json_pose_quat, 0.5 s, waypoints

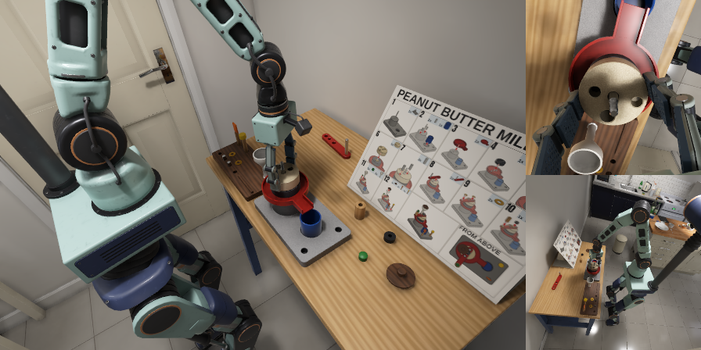R 361 -117 140, 0 0 -100, -92 -39 0, 77. Base. Camera 50 -575 640, 36 65 -67, 79 -59 -16
{"arm": {"position": [0.361, -0.117, 0.140], "rotation": [0.002, 0.834, -0.552, 0.000], "gripper": 0.077}, "base": [0.000, 0.000, 0.000]}

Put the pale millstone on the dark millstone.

{"arm": {"gripper": 0.088}}
